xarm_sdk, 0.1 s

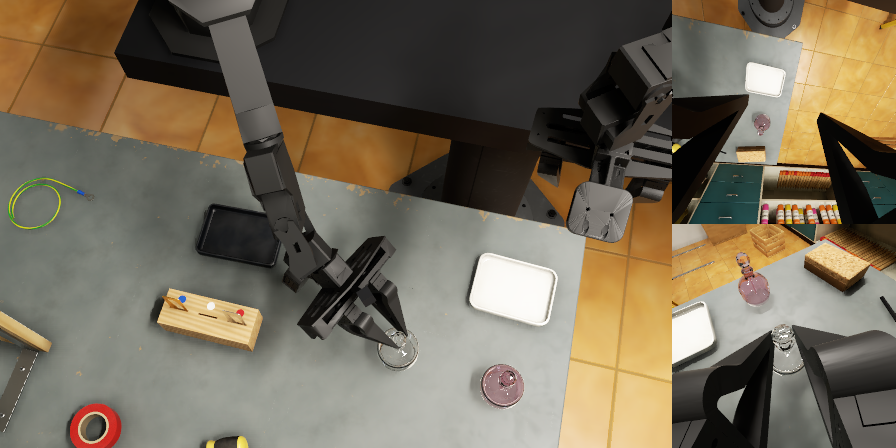R 503 -93 82, 37 72 -59, 92 -37 12, 18. L 347 84 268, -1 6 -100, 9 99 6, 66. Camera 741 -55 966, -38 -15 -91, -25 97 -6
right.set_servo_cartesian([503.0, -92.7, 81.6, 168.5, -53.2, 77.3])
right.set_gripper_position(235)
left.set_servo_cartesian([346.8, 84.3, 267.7, 176.4, -0.8, 175.1])
left.set_gripper_position(850)

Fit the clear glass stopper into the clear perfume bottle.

right.set_servo_cartesian([505.0, -93.0, 82.0, 167.3, -53.4, 78.1])
right.set_gripper_position(175)
left.set_servo_cartesian([346.8, 84.4, 267.7, 176.4, -0.8, 175.1])
